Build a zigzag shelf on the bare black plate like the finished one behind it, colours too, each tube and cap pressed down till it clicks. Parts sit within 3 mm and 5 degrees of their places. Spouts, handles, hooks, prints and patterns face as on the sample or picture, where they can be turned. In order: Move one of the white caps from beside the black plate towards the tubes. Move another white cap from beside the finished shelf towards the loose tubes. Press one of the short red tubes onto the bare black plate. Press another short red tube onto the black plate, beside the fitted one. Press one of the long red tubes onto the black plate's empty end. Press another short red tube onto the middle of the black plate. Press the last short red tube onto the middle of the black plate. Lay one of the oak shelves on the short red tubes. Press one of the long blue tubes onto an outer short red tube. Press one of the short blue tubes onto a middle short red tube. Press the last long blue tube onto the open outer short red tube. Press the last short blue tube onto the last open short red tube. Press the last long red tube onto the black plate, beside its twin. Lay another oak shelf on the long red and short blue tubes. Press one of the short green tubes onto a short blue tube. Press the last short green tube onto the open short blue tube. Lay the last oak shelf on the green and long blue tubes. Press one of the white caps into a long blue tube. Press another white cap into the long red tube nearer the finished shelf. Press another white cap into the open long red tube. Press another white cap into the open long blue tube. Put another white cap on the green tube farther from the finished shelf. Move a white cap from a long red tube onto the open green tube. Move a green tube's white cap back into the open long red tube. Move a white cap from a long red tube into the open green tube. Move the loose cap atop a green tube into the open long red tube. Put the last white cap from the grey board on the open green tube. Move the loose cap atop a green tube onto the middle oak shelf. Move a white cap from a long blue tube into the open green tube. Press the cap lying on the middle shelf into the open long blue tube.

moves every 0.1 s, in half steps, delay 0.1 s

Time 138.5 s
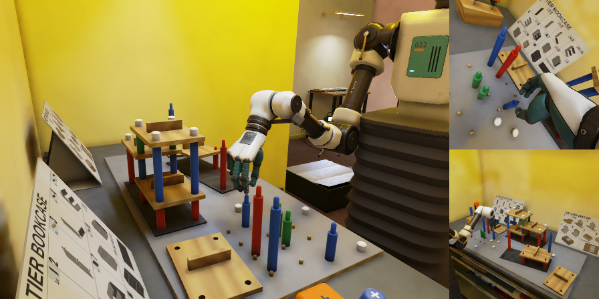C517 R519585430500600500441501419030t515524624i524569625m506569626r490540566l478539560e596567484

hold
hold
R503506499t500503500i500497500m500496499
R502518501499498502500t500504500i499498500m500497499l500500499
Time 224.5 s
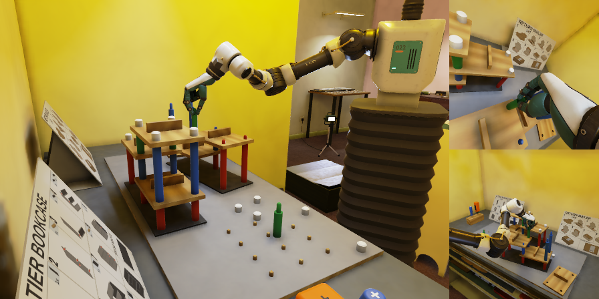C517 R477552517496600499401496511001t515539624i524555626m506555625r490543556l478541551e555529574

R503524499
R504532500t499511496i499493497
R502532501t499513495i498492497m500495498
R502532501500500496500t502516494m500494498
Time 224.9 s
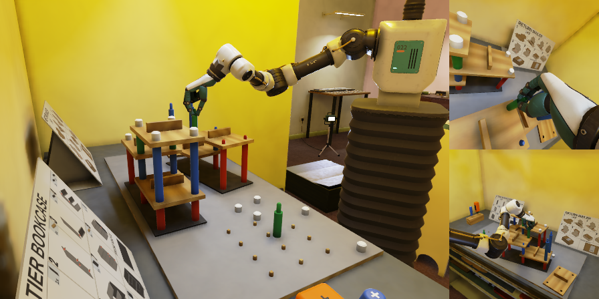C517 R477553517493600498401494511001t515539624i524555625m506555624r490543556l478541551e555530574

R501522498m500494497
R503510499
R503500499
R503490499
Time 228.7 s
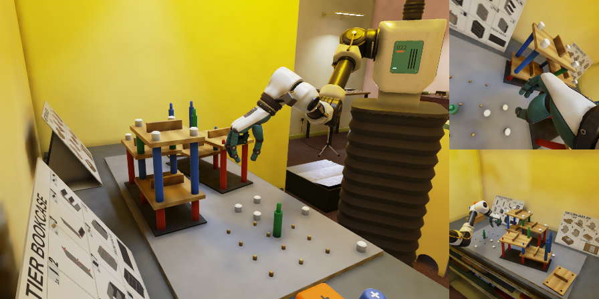C517 R519572445500600501401501487029t515525624i524569626m506570625r490540566l479539559e591549509

R560536416499490502500
R560536416499490502500
R557532426497492501500
R548526439498492499500
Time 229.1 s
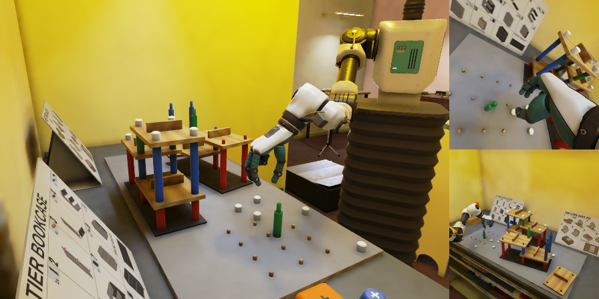C517 R531581427500600501402500480029t515525624i524569626m506570625r490540566l479539559e600544499

R536518458498494499500
R523508474
R512502490
R505498498499498502500
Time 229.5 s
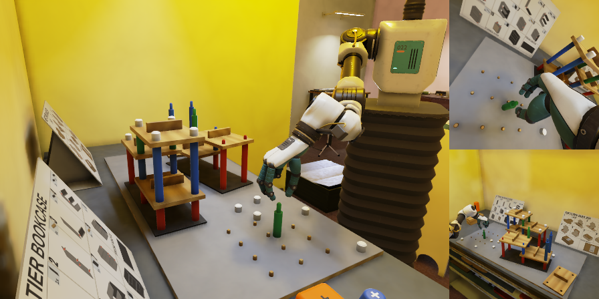C517 R538585419500600500403500477029t515525624i524569626m506570625r490540566l479539559e604539494

hold
R504496502500500500500
R504498502t500503500i500497500m500496500
R504506502t500505499i500496499m500498500
R503518504t500503500i500497500m500497500
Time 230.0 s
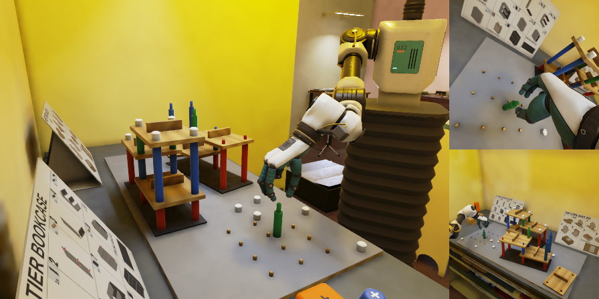C517 R538585419500600500403500476028t515525624i524568626m506569625r490540566l479539559e604539494

R502528505t500505499i499497499
R503532504499498502500t500503500i500496500m500496500
R503528504t500503500i500495500m500495500
R504518502
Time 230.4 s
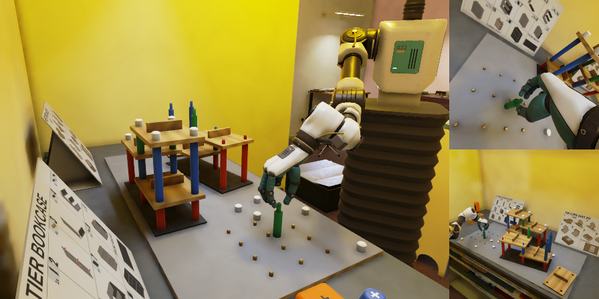C517 R538591419500600500403500476019t515531624i523564625m506565625r490540566l479539559e604540494

R502506501t500503500i500495500m500495500
Ri500495500m500495500
Rt500503500i500495500m500495500
Rt500503500i500495500m500495500
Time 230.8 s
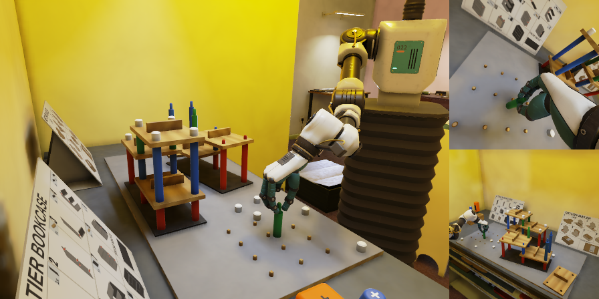C517 R538594419500600500403500476010t515533624i524558625m506559625r490540566l479539559e604541494

Rt500503500i500495500m500495500
Rt500499500i500495500m500495500
Rt500504499i499498499m500499499
Rt501512496i498496497m499497497r500500498l500500498
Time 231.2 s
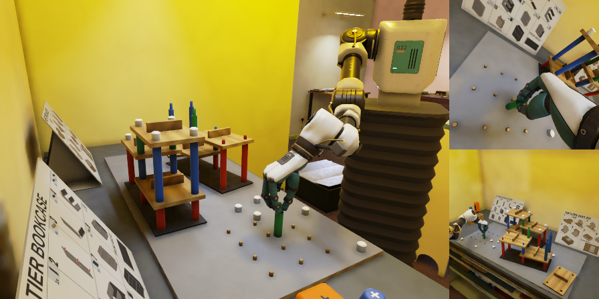C517 R538594419500600500403499476005t515534625i524553626m507554626r490540566l479539559e604541494

Rt502519493i498495496m499495496r500500497
Rt502517494i498493497m499493496l501500497
Ri498492497r500500497
Rt501514496r500500497l501501498
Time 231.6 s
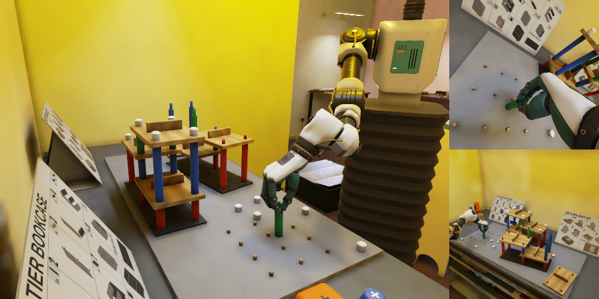C517 R538594419500600500403500476002t515537623i524554625m506555625r490540563l479540557e604541494

Rr500500497l500500498
Rt501514495r500500497l500500498
hold
R504498502r500501498l500501498
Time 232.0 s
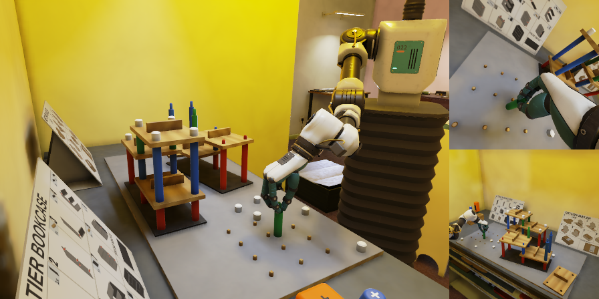C517 R538594419500600500403500476001t515537624i523554625m506555625r491540560l479540554e604541495

hold
hold
R504486502i498491497r499501499l500501498
R504474502
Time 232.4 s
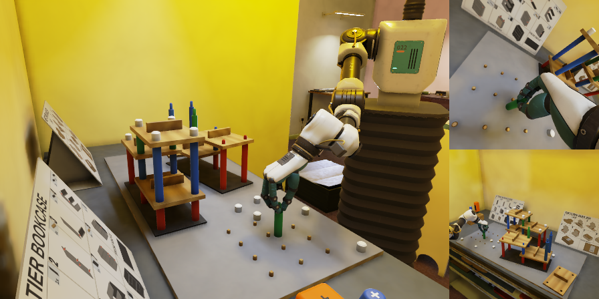C517 R538594419500600500403500476001t515537624i523554625m506555625r491541558l479541552e604541495

R503460504
R501446507r500501499
R496428520
R493416535501498498500
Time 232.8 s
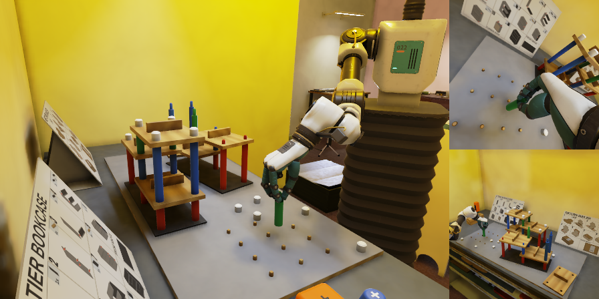C517 R538585420499600500403499475001t515537624i523553626m506555625r490542556l478542551e604542495

R488412548501496498500
R486412556501494498500
R485414562501494498500
R485416567500494500500
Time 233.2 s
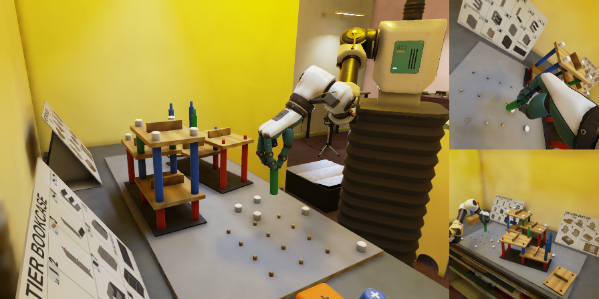C517 R535567431501600500404500472001t515537624i523553626m506555625r490542556l478542551e602545499

R486418570500494500500
R488422566501494498500
R491430561503494499500
R493440553
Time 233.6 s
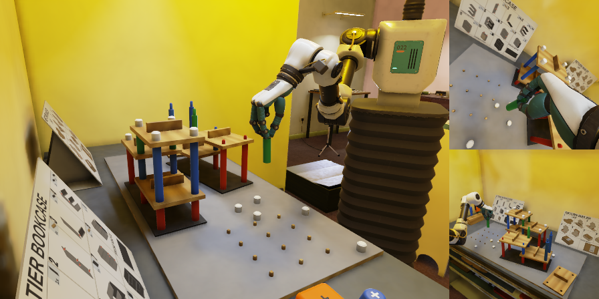C517 R531551445501600499405501468001t515537624i523553626m506555625r490542556l478542551e596547504

R497458537500496500500
R498472521
R502486510
R503492504
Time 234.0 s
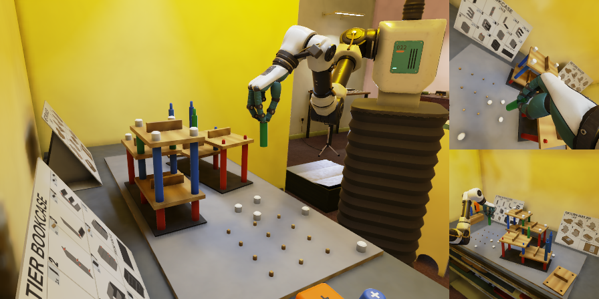C517 R530544452501600500406501466001t515537624i523553626m506555625r490542556l478542551e591547506

hold
hold
B498498498
B494492491
B489484483
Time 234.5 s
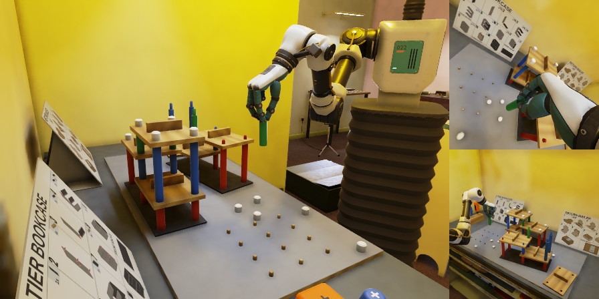C517 R529544453501600500406501466001t515537624i523553626m506555625r490542556l478542551e591547507

B484476475
B481471470
B479470468
B480471470
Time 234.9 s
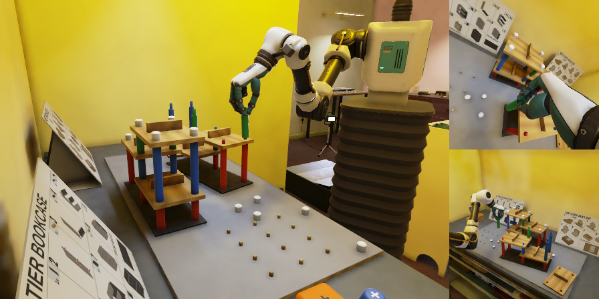C517 R516543477501600500403501474001t515537624i523553626m506555625r490542556l478542551e583547523

B483475474
B488482481
B493491489
Rt500514495i498491496m500493497r500501499
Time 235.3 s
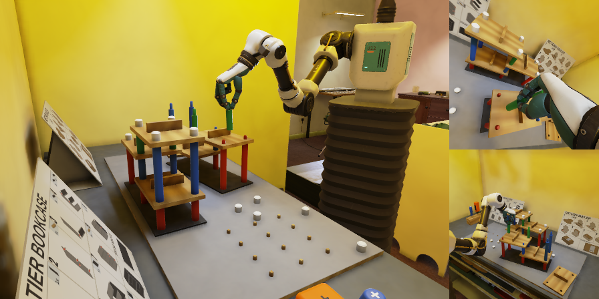C517 R506543499501600499402501481001t515537624i523553626m506555625r490542556l478542551e576547541

hold
hold
hold
hold
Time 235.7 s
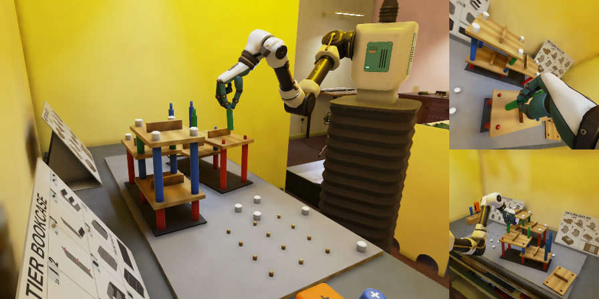C517 R507543497501600500402501481001t514537624i523552625m506555625r490543556l478542551e576547542

hold
hold
hold
hold
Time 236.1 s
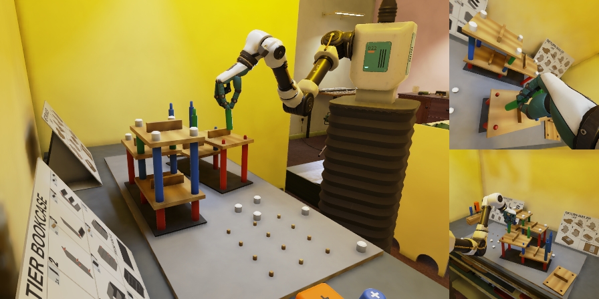C517 R506544499501600500402501481001t513537624i523552625m506555625r490543556l478542550e575547543

Rt503514495i498493497m500492496
R503496504
R499494511
R497490519500498500500
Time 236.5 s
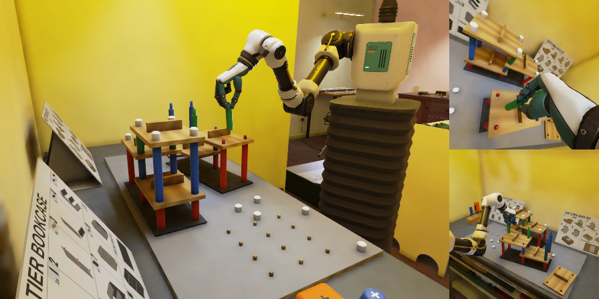C517 R506543498501600500402501481001t514537624i523552625m506555625r490543556l478542550e575547543

R493486535499496502500
R486482553501494503500
R481484571502492501500
R477490583500490500500
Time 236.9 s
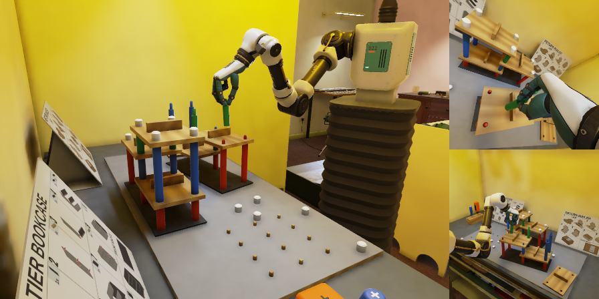C517 R503541507500600500402500478001t514537624i523552625m507555625r490543556l478542550e571548549

R474508588499490502500
R475520586499490502500
R482522574500492504500
R487518559500494504500t504514495
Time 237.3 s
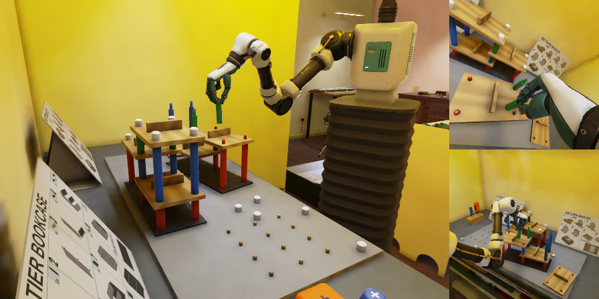C517 R497544525499600500404499471001t514537624i523552625m507555625r490543556l478542550e561550573

R493514539500494504500
R498506521500496504500
R502500510
hold
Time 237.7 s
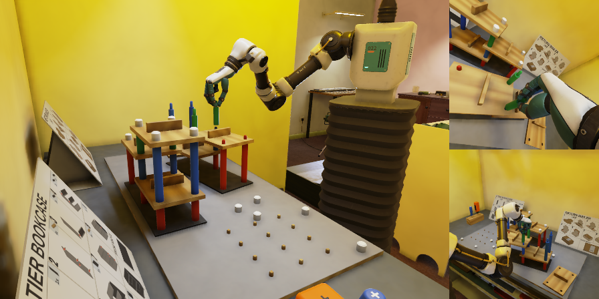C517 R495547533496600500406496467001t515537624i523553625m507555625r490543556l478542550e558548593

hold
hold
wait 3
R502496496
hold
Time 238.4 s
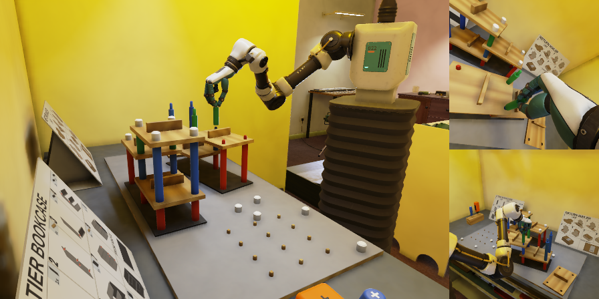C517 R495547533496600500405496468001t515537624i523553625m507555625r490543556l478542550e558548594

hold
hold
R503500499501500503500
R503506499
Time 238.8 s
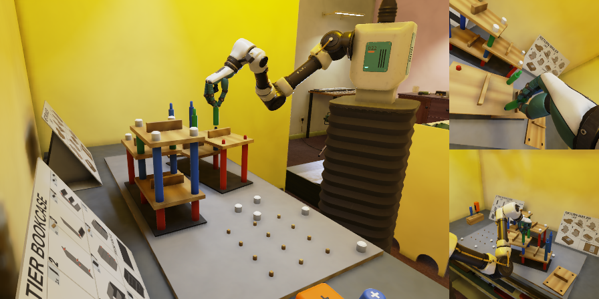C517 R495547533495600500405496468001t515537624i523553625m507555625r490543556l478542550e558548594

R503510499501500503500
R503512499
R503514499
R503514499
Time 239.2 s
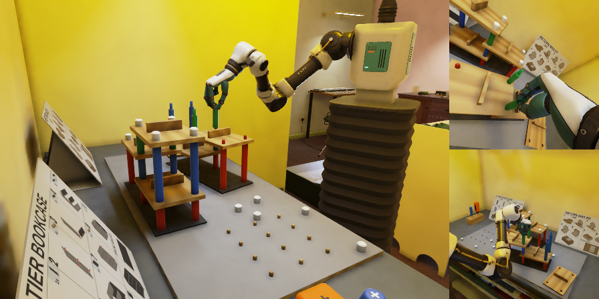C517 R495550533494600500406494468001t515537624i523553625m507555625r490543556l478542550e559549594

hold
hold
hold
R503508499
R503518499
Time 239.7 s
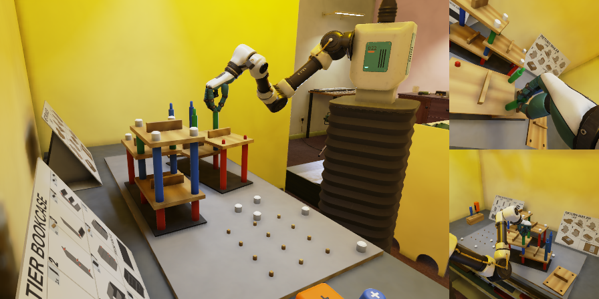C517 R495552533494600500406494468001t515537624i523553625m507555625r490543556l478542550e560550595

R503526499
R502534501
R502534501
R500532500
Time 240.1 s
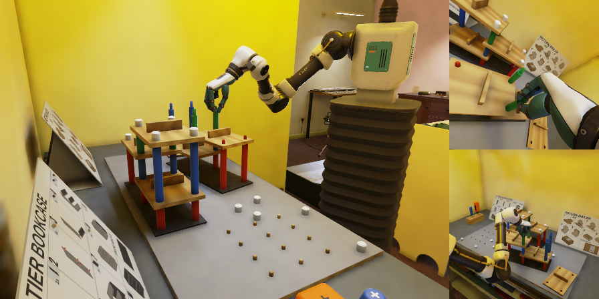C517 R495553533492600499406492468001t515537624i523552625m506554625r490543556l478542550e561551595

R500522500
R500512500
R501500498
R503492499
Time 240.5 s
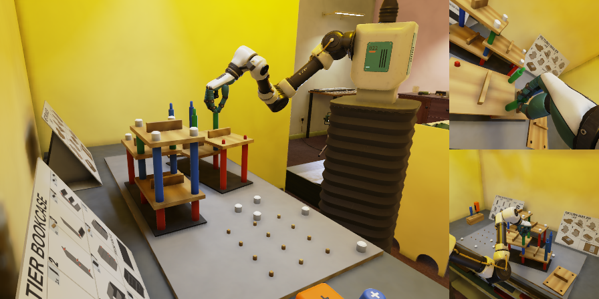C517 R495553533493600499406493468001t515537624i523552625m506554625r490543556l478542550e561550596

R504490497t501515495
hold
hold
hold
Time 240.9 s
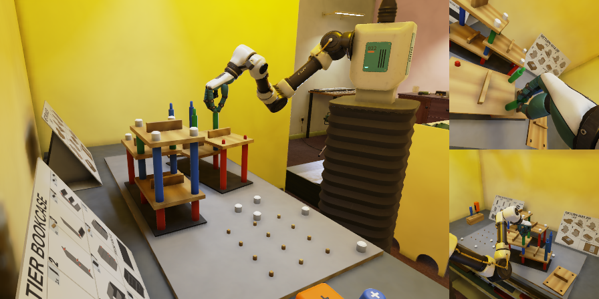C517 R495552533494600500406495468002t515537624i523553625m507555625r490543556l478542550e560550595

R503496499t501508497i499496498m500496498
R503498499t500499500i500499500m500499500
Rt500498500i500502500m500502500
R503496499t500496500i500504500m500504500
R503488499t500490500i501514500m500512500r500499502l500499501
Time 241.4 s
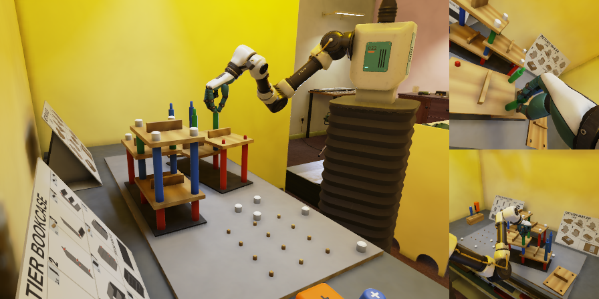C517 R495552533494600500406494468006t515534624i524554625m507556625r490543556l478542550e560550595

R502476501t500488500i500516500m500514500r500496503l501498505
R502460501t500493500i500511500m500509500r500498506l500499504
R498452504r500499504l501498504
R484452517502500496500r500500503l500499504
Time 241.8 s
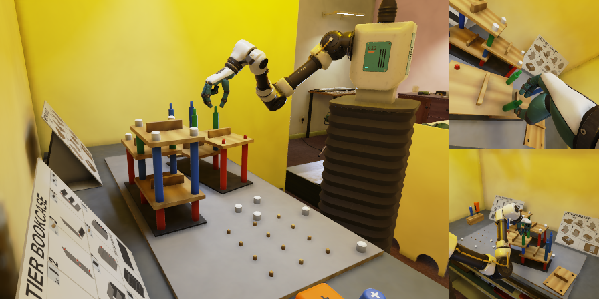C517 R495547533494600500406494468030t515524624i524569625m507569625r490540560l478540555e559549594

R466456534503502495500r500500502l501499504
R446470555504502493500r500500502
R434484569505502491500r500500502
R432494577506502492500r500500502
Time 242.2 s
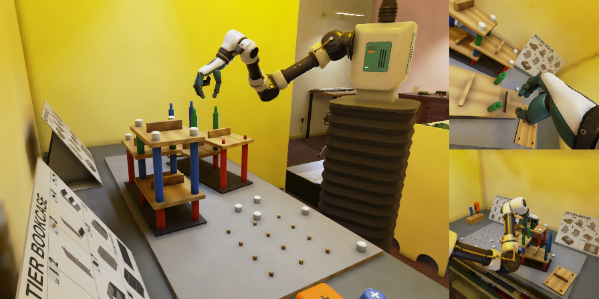C517 R486540542498600503405499468030t515524624i524569625m507569625r490540563l479539559e552538600

R435500581506502492500r500500502
R438510580505500494500l500500501
R440518579505500496500
R447534576503500495500
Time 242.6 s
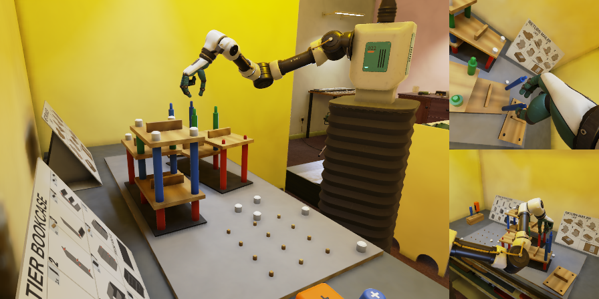C517 R471542559505600507405507469030t515524624i524569625m507569625r490540565l479539560e547525612

R449550571502498496500
R458568559500498500500
R468580549496498503500
R477588544495496504500
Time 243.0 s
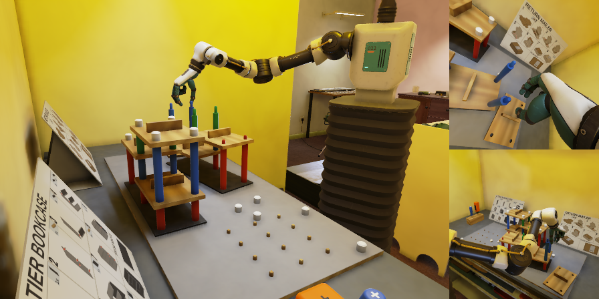C517 R461554573507599507406509468030t515524624i524569625m507569625r490540566l479539560e548521618

R484590544495496504500
R490594545495496504500
R496594546494494503500
R503590547495494504500
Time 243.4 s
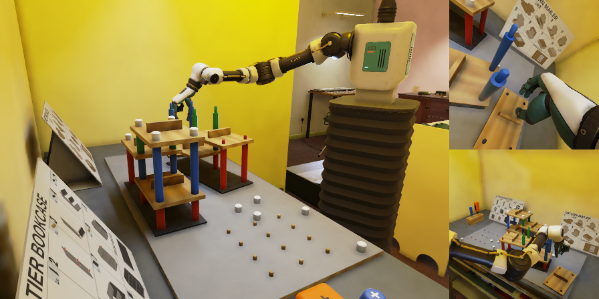C517 R457575583505600504407506465030t515524624i524569625m507569625r490540566l479539560e551523623

R507586547496496507500
R509578543497498505500
R510564537497498505500
R509544525498498504500
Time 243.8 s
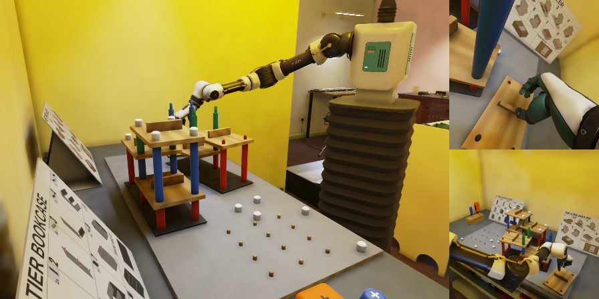C517 R457593592501600501408502462030t515524624i524569625m507569625r490540566l479539560e554528625

R509526514
R506508505
hold
hold
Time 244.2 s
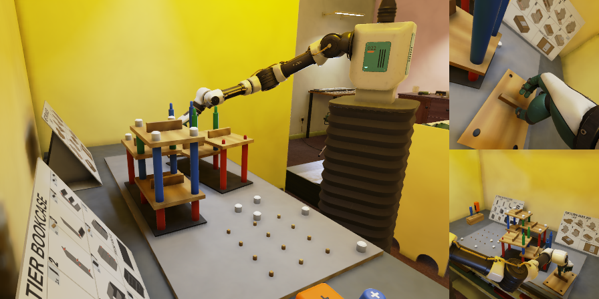C517 R458599596500600500408500461030t515524624i524569625m507569625r490540566l479539560e556530625

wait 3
R505496498
hold
hold
R504494497
hold
R505496498
R505506498499500502500
R505516498
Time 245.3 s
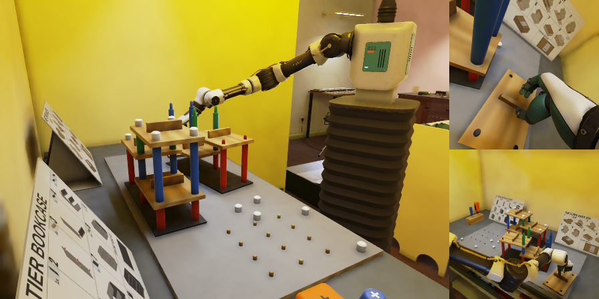C517 R458599595500600500408500461030t515524624i524569625m507569625r490540566l479539560e556530625

R505524498
R504528500t500504500i500496500m500495500
R504524500
R504516500i500496500m500495500
